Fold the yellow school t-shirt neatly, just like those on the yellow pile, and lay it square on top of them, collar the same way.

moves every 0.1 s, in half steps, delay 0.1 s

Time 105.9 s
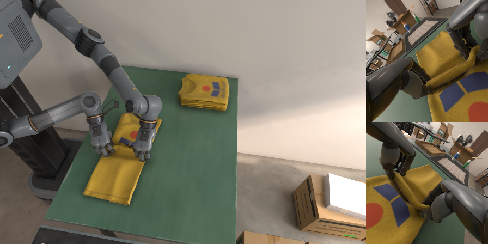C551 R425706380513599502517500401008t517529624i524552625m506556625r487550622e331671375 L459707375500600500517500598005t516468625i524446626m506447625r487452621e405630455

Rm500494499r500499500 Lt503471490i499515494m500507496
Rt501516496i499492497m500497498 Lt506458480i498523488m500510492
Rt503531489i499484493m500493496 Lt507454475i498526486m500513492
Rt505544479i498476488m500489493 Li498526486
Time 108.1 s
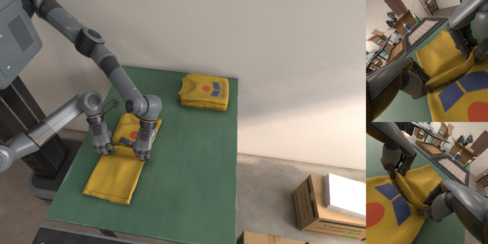C551 R425706380513599502517500402003t517533624i524551625m506553625r487549621e349661343 L459707375500600500517500598002t516465624i524447625m506447625r487453621e405630455

Re555446456
R501504502e556444460
Re557440466
Re558436472
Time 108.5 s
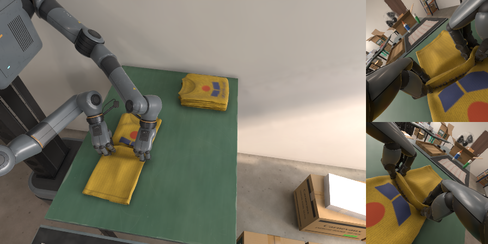C551 R425706380513599502517499402003t517533624i524551625m506553625r487549622e361650333 L459707375500600500517500598002t516465624i524447625m506447625r487453621e405630455

Re557434480
R501504502e556432485
Re555432492
Re556430499
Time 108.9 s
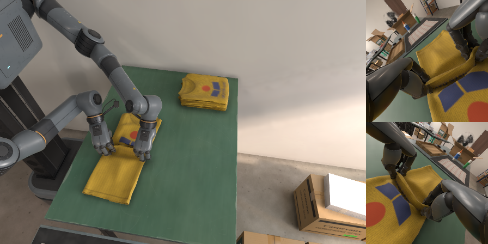C551 R425706380513599502517499402003t517533624i524551625m506553625r487549621e373636328 L459707375500600500517500598002t516465624i524447625m506447625r487453621e405630455

R499504503e556428506
Re551428510
R501500502e535448510 L503498501
R501492502e515472503 L502488503
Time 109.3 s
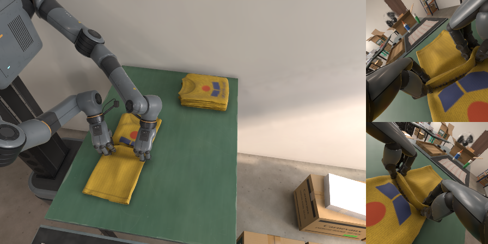C551 R425706380513599502517499402003t517533624i524551625m506553625r487549621e385621329 L459707375500600500517500598002t516465624i524447625m506447625r487453621e405630455

R500484504 L503480505e514500529
R501476506 L501476506e515498531
R501474506 L501474506
R499474507500498500500 L500474509
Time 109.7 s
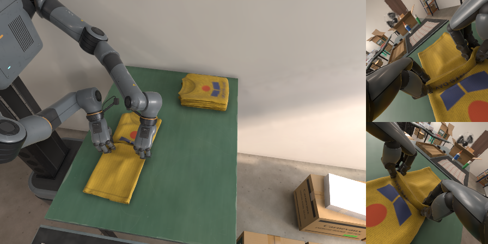C551 R425703381512599502517500402003t517533624i524551625m506553625r487549622e387617330 L460703376500600500517500599002t516465624i524447625m506447625r487453621e408630460

R500474509 L500472509500498500500
R502472508 L501472511
R501470511 L502472512
R501472511500498500500 L502470512
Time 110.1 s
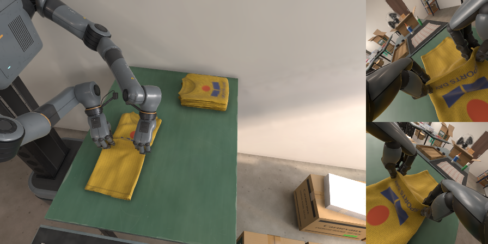C551 R425696383512599502518500402003t517533624i524551625m506553625r487549622e387615329 L460697378500600500516500599002t516465624i524447625m506447625r487453621e410630466

R502472512 L502470512500498500500
R503470514500498500500e509484504 L503470514
R502470515500496500500 L502470517500498500500
R503470517 L504470520
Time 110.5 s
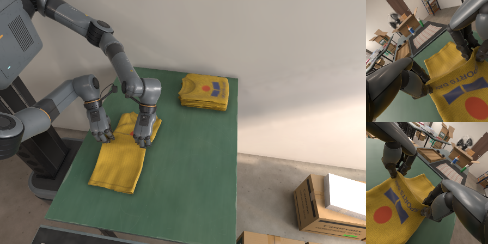C551 R426690385513599502520500402003t517533624i524551625m506553625r487549622e388612330 L461690381500600500515500599002t516465624i524447625m506447625r487453621e412629472

R503470519500496500500 L504470520500498500500
R503470519502496499500 L504470520501496502500
R503470519502496499500 L505470522
R503470519500496500500 L505470522500498500500e508488527
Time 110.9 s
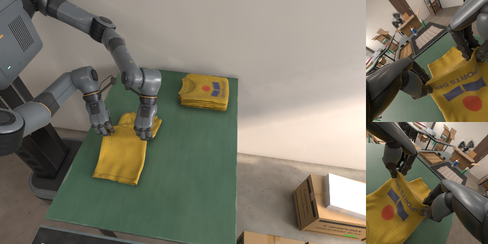C551 R427683389513599503522500403003t517533624i524551625m506553625r487549622e390610331 L461684385500600500513500599002t516465624i524447625m506447625r487453621e413628478

R503472519499494498500 L503472521500496500500e507488528
R503472519499494498500 L505472522
R503472517502494499500 L505472522500496500500
R503474514502494499500 L504472520500496500500m500515492
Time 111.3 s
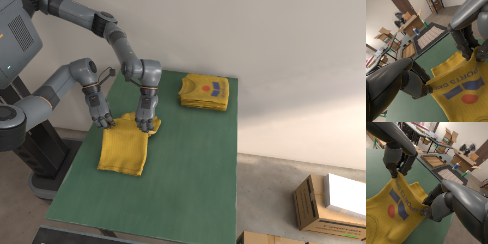C551 R427678393514599503526500403003t517533624i524551625m506553625r487549621e392608332 L462678389500600500511500599002t516465624i524447625m506447625r487453621e414626484

R505474513500492500500 L504474520500496500500
R504474516500492500500 L505474522500494500500
R503474514500492500500e507480505 L505476522500494500500i498527486
R504476511499492498500 L505476522500494500500
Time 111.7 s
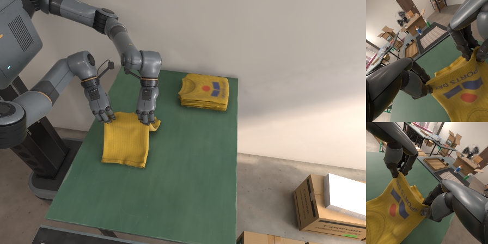C551 R428672396514599505531500405003t517533624i524551625m506553625r487549621e393606333 L463672394500600500506500600002t516465624i524447625m506447626r487453621e415625489

R506478510499490498500 L504478520501492502500
R504480511502490499500 L506480519503492501500
R503480510502492499500 L505480518500494500500
R505480509500492500500 L505480518500492500500
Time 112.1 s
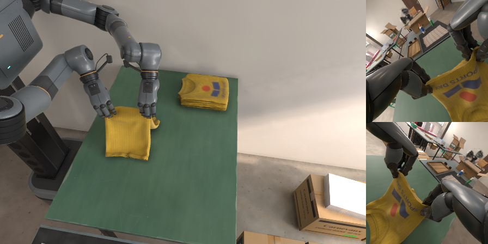C551 R430667399514599506538500407003t517533624i524551625m506553625r487548621e394602334 L465668398500600500501500600002t515465624i524447626m506447626r487453621e415624494

R505482509500492500500 L503482519500492500500
R505484509500492500500 L505484518500494500500
R503488505500494500500 L502490512500496500500
hold
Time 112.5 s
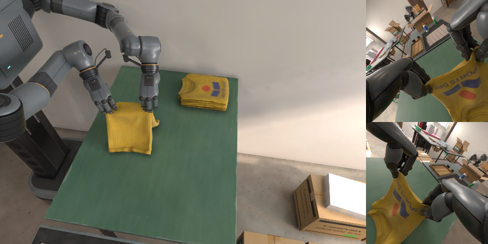C551 R431664400514599506542500409003t517533624i524551625m506553625r487548621e394600334 L466664402500600500496500600002t515465624i524447626m506446626r487453621e414623498

hold
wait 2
L500498500
hold
hold
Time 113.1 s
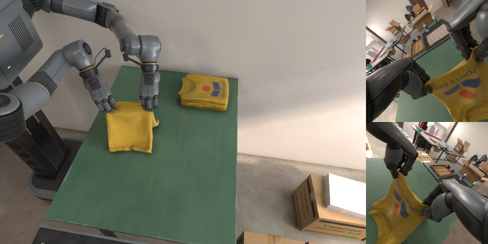C551 R431663401514599507543500410003t517533624i524551625m506553625r487548621e394600334 L466664402500600500495500600002t515465624i524447626m506447626r487453621e414623498

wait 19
Le496514493
Le485540481
L501500502e476558470
L503500501e473560460
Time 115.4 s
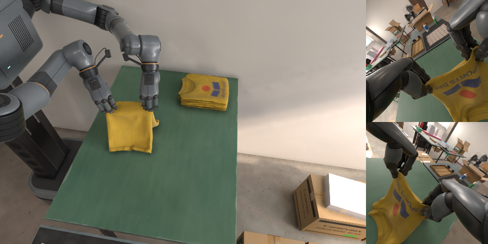C551 R431663401514599507543500410003t517533624i524551625m506553625r487548621e394600334 L466664402500600500495500600002t515465624i524447625m506447626r487453621e413627496

L503500501e470558455
Le469552448
L501500502e468544447
L501500502e470534450
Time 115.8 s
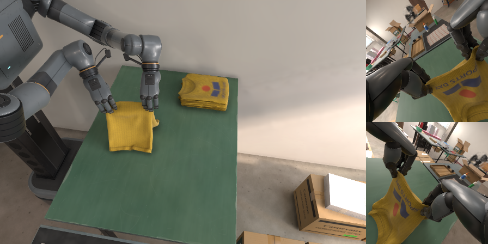C551 R431663401514599507543500410003t517533624i524551625m506553625r487548621e394600334 L466664402500600500495500600002t515465624i524447625m506447626r487453621e407639487

R498500501 Le484518470
hold
hold
hold
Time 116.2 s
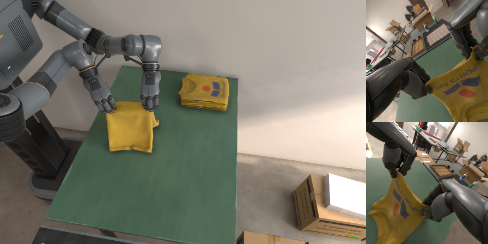C551 R431663401514599507543500410003t517533624i524551625m506553625r487548621e394600334 L466664402500600500496500600002t515465624i524447625m506447626r487453621e403644480

hold
hold
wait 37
R502492503499494498500 L502490508500496500500
R505482504499492498500 L504482516499492498500e503496521
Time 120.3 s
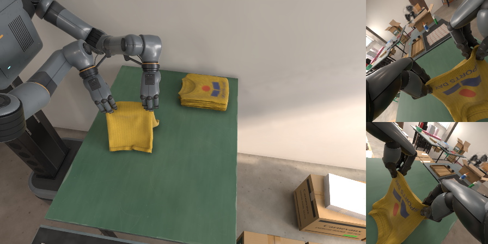C551 R431663401514599507543500410003t517533624i524551625m506553625r487548621e394600334 L466664402500600500496500600002t515465624i524447625m506447626r487453621e403644480

R506476506499490498500 L504478520497488499500e507492533
R507476508499488498500 L505478522498488501500e505494529
R508476510497488499500 L506478524498488501500
R508476507497488499500 L506476524498486501500
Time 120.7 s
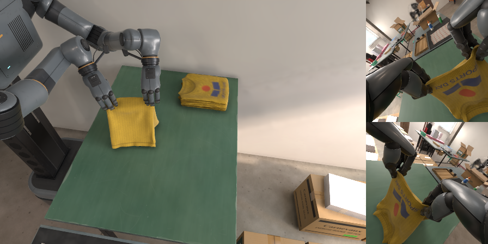C551 R432659402515599507550499413003t518533624i524551625m506553625r487548621e394597334 L467659406500600499488501599002t515465624i524447625m506446626r487453621e404643486

R510474506497486499500 L507474526497484499500
R510474506499484498500 L507474528497484499500
R511476508499482498500 L507476528497484499500
R511476508496482497500 L508478530497482499500
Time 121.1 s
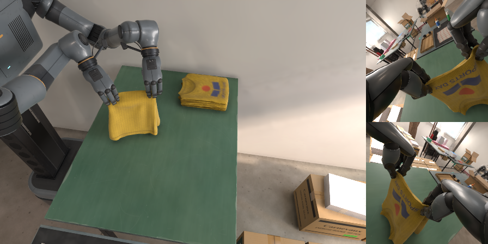C551 R434654403514599507558497419003t518533624i524551625m506553625r487548621e394594333 L468654411501600497477503597002t514465624i524447625m506446626r487453621e403644489

R513478507496482497500 L505480529497480499500
R515480506498480497500 L505480529497480499500
R515480506498478497500e491478491 L506480531497478499500
R514482504496478497500 L504482532497476499500
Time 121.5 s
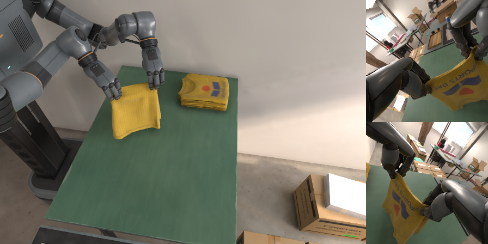C551 R437649405515599507569494428002t518533624i524551625m506553625r487548621e393591332 L470650418502600495463506593002t514465624i524447625m506446626r487453621e401645493

R515482503496478497500 L502482533496474497500
R515484503496478497500 L503484530496476497500
R510490501498484497500 L501490518497486499500
R504496500499494498500
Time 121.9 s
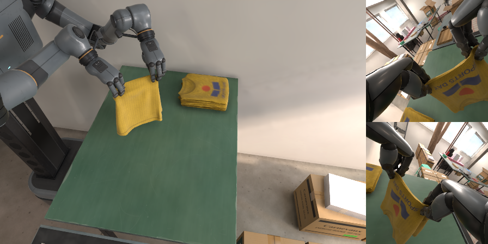C551 R441646406516599507579491440002t519533624i524552625m506553625r487548621e391588330 L470646424505600492447509585002t513465624i524447625m506446626r487453621e399648496

hold
hold
hold
hold
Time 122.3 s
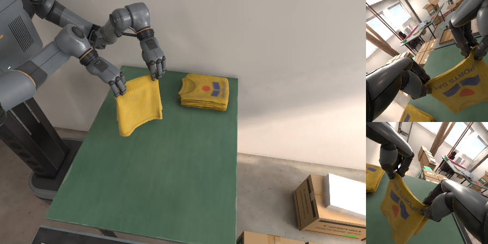C551 R441645406516598507581490442002t519533624i524552625m506553625r487548621e390587330 L470646425505600492446509583002t513465624i524447625m506446626r487453621e398648497

hold
R507494501499490498500 L501494513499488498500
R515488503496478497500 L501488527496476497500
R521486504495474496500 L500486532496472497500
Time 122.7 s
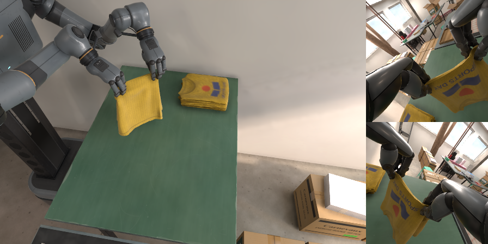C551 R442645406517598507582490444002t519533624i524552625m506553625r487548621e390587329 L471645426506600492443510582002t513465624i524447625m506446626r487453621e398649497

R521486504497476495500 L500488532496472497500
R521488504498476497500 L499490530498474497500
R522490506498476497500m500486492 L498494529498476497500
R520492507498476497500e491492491 L498494529498476497500
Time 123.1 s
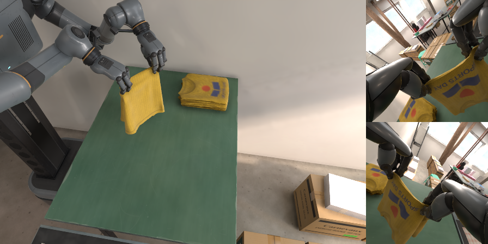C551 R446642407518598507590487458002t519534624i524552625m506553625r487548621e388586327 L471643432509599490429513570002t512465624i524447625m506446626r487453621e394651500

R520492507497478495500e493490495 L499494528498476497500
R521492509497478495500 L498494526498476497500
R521494509498478497500 L496494525498478497500
R520494507498480497500 L496494523499478498500
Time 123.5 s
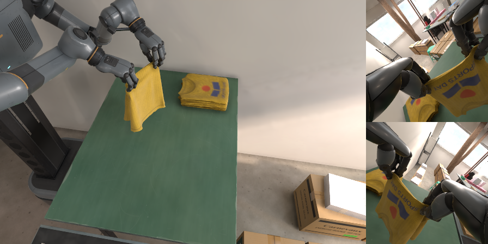C551 R451641409519598509596483477002t519534624i524552625m506553625r487548621e386585326 L470641439514599491417517554002t511465623i524448625m506445626r487453621e390654501

R518496508498482497500 L496496523499480498500
R518498508500482496500 L497496520499482498500
R518498508501484497500 L497498520499482498500
R516498507499484498500 L496500518499482498500
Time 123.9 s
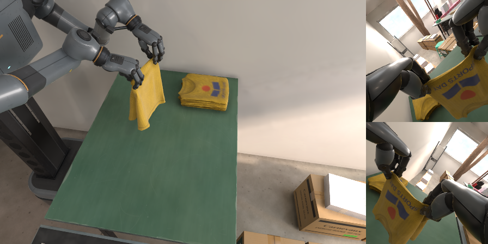C551 R455640412520597511598480491002t520534624i524552625m506553625r487548621e386585325 L470640443517598492411519540002t511465623i524448625m506445626r487453621e388655502

R513498507499486498500 L497498515499486498500
R508498502499492498500 L498498508501492497500t512456477
hold
R500500500
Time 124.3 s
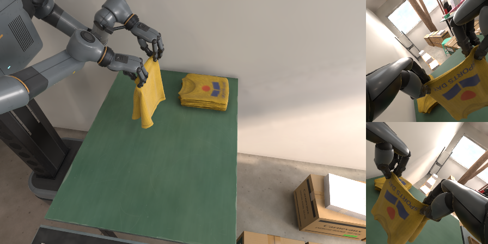C551 R458639413520597512598480499002t520534624i524552625m506552625r487548621e386585325 L469640446519598493407521531001t510464623i524449625m506445627r487453621e386656503

hold
Li498526487
hold
hold
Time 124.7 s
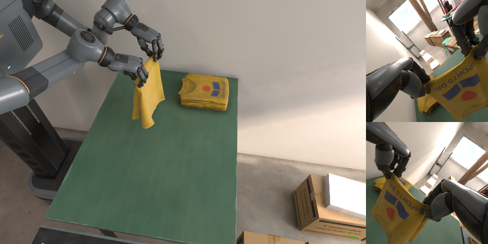C551 R458639413521597512598479500002t520534624i524552625m506552625r487548621e386585325 L469640446520598494407521531001t510463623i524448625m506444627r487453621e386656503

Lm500519490
hold
hold
hold
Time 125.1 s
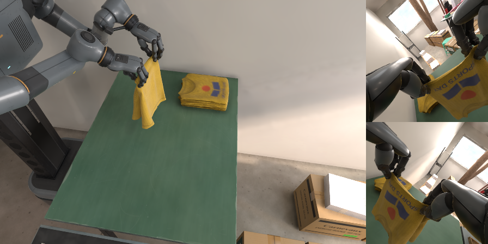C551 R458640413521597512598479500002t520534624i524552625m506552625r487548621e386585325 L469640446520598494407521531001t510464623i524449625m506444627r487453621e386656503

hold
hold
hold
hold
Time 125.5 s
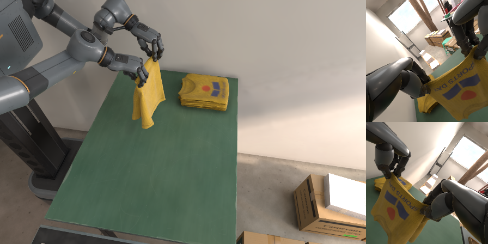C551 R458640413521597512598479500002t520534624i524552626m506552625r487548621e386585325 L469640446520598494407521531001t510464623i524449625m506444627r487453621e386656503

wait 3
Le498504492
Le492512473
L501500502e489518456
Le487518448
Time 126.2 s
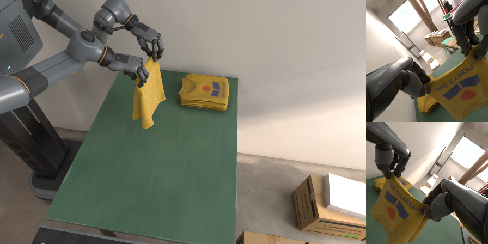C551 R458639413521597512598479500002t520534624i524552626m506552625r487548621e386585325 L469640446520598494407521531001t510464623i524449625m506444627r487453621e386658500

Le486514450
hold
L499500503
hold
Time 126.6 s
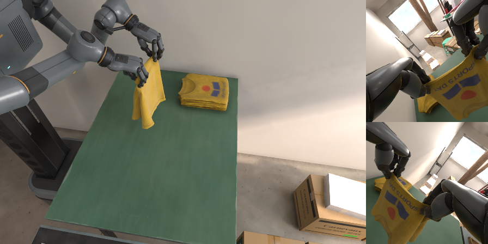C551 R458640413521597512598479500002t520534624i524552626m506552625r487548621e386585325 L469640446520598494407521531001t510464623i524449625m506444627r487453621e383660491

hold
hold
hold
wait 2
B502500504
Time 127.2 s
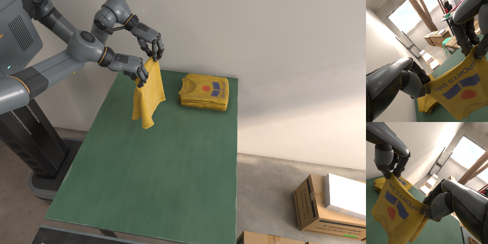C551 R458640413521597512598479500002t520534624i524552626m506552625r487548621e386585325 L469640446520598494407521531001t510464623i524449625m506444627r487453621e383660491

B507500518
L501500502 B514500537
L505502504 B519501551
R507502505 L506504508498498501500 B520501554
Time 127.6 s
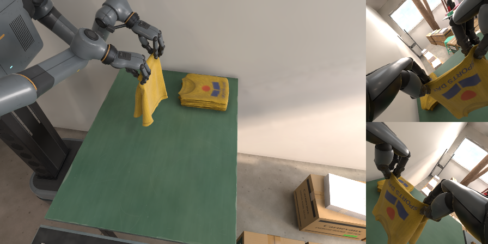C551 R461639419520597513598479504002t520534624i524552626m506552625r487548621e394585328 L470639453521598495406521527001t510464623i524449625m506444627r487453621e383660494

B517501544
L496496501500500500500 B511500526
hold
R492496490 L493494492
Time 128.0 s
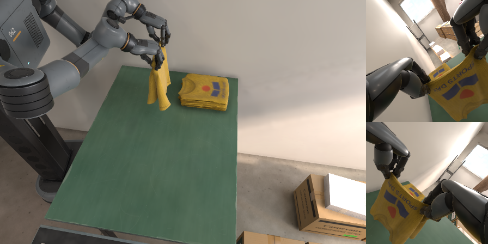C551 R470640439518597515596480517001t520534624i524552626m506552625r487548621e414585339 L475641474520598497403521513000t509464623i524449625m506444627r487453621e382660501

hold
hold
hold
hold
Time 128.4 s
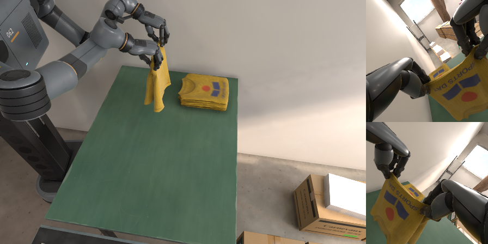C551 R469639437518597515596479517001t520534624i524552626m506552625r487548621e414585338 L474640472521598497403521514000t509464623i524449625m506444627r487453621e382660501

hold
hold
hold
hold
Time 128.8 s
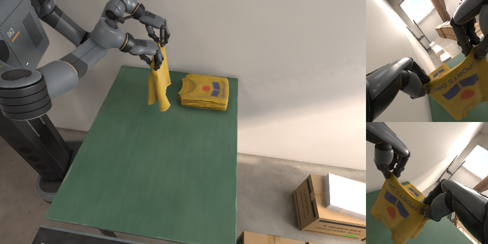C551 R469639437518597515596479517001t520534624i524553626m506552625r487548621e414585338 L474640472521598497403521514000t509464623i524449625m506444627r487453621e382660501

hold
L500500500
hold
E509496
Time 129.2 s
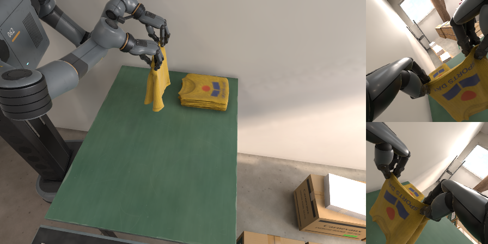C551 R470640437518597515596479517001t520534624i524553626m506552625r487548621e414585338 L475640472521598497403521514000t509464623i524449625m506444627r487453621e382660501

R500500500 E532484
E564468
E590455
E598452
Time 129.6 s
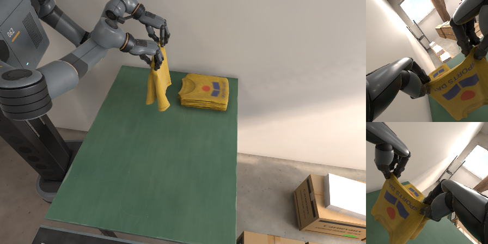C551 R470640437518597515596479517001t520534624i524553626m506552625r487548621e414585338 L474640472521598497403521513000t509464623i524449625m506444627r487453621e382660501

E584459
E553474
hold
hold
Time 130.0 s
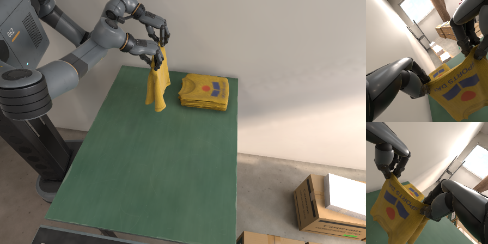C551 R470640437518597515596479517001t520534624i524553626m506552625r487548621e414585338 L474640472521598497403521513000t509464623i524449625m506444627r487453621e382660501

hold
hold
hold
hold
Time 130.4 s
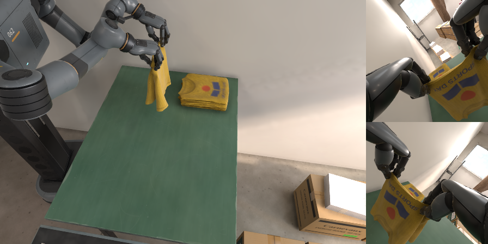C551 R470640437518597515596479517001t520534624i524553626m506552625r487548621e414585338 L474640472521598497403521513000t509464623i524449625m506444627r487453621e382660501

hold
Rt503543477
hold
hold
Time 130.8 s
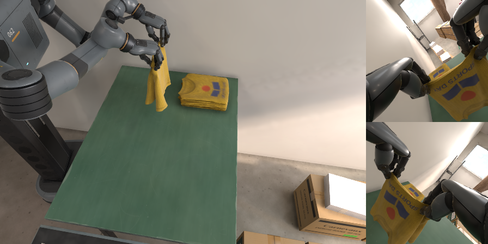C551 R470640437518597515596479517001t520534624i524553626m506552625r487548621e414585338 L474640472521598497403521513000t509464623i524449625m506444627r487453621e382660501

hold
hold
hold
hold
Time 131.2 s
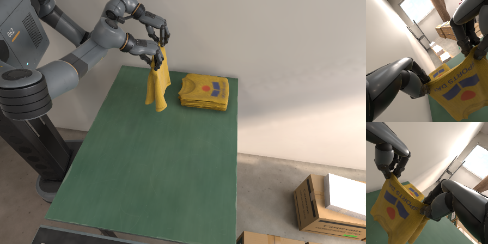C551 R470640437518597515596479517001t520535624i524553626m506552625r487548621e414585338 L474640472521598497403521513000t509464623i524449625m506444627r487453621e382660501

hold
Le498506475
Le496508455
Le496506455
